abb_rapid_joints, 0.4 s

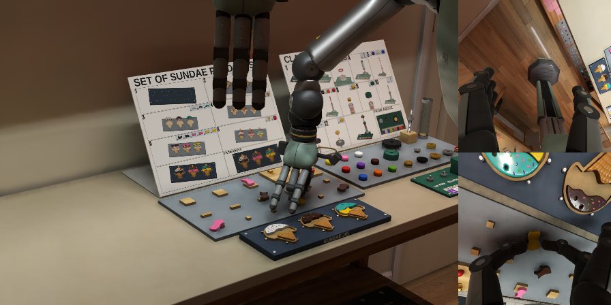R joints 38 87 -81 99 -46 -6 32, 313 -527 27, 1 6 -100, 39 92 6, 21, tips 0 -20 129, 23 102 129, 0 18 131, -23 103 129. L joints 152 32 -127 114 -72 47 -107, 449 185 507, 0 0 -100, 0 -100 0, 126, tips 0 76 145, 23 -74 147, 0 -74 147, -23 -74 147. Torso joints 812. Base. Camera 434 1120 765, 3 -93 -36, -100 -4 4
T_ROB_R: MoveAbsJ [38.0,86.9,-81.4,99.3,-45.8,-5.7,31.7], vmax, fine, tool0;
T_ROB_R: g_MoveTo 20.9;
T_ROB_R: Set_thumb [0.0,-20.4,129.1];
T_ROB_R: Set_index [23.0,102.4,129.2];
T_ROB_R: Set_middle [0.0,18.2,130.8];
T_ROB_R: Set_ring [-23.0,102.7,129.0];
T_ROB_L: MoveAbsJ [152.5,31.8,-126.8,113.8,-71.6,46.8,-107.5], vmax, fine, tool0;
T_ROB_L: g_MoveTo 126.1;
T_ROB_L: Set_thumb [0.0,75.7,144.9];
T_ROB_L: Set_index [23.0,-74.0,146.6];
T_ROB_L: Set_middle [0.0,-74.0,146.6];
T_ROB_L: Set_ring [-23.0,-74.0,146.6];
Set_torso [812.1];
Set_base [0.0,0.0,0.0];

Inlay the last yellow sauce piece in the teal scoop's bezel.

T_ROB_R: MoveAbsJ [37.3,86.1,-81.8,98.2,-44.9,-5.5,31.3], vmax, fine, tool0;
T_ROB_R: g_MoveTo 20.0;
T_ROB_R: Set_thumb [0.0,-20.1,129.0];
T_ROB_R: Set_index [23.0,103.2,128.3];
T_ROB_R: Set_middle [0.0,17.4,130.8];
T_ROB_R: Set_ring [-23.0,103.0,129.5];
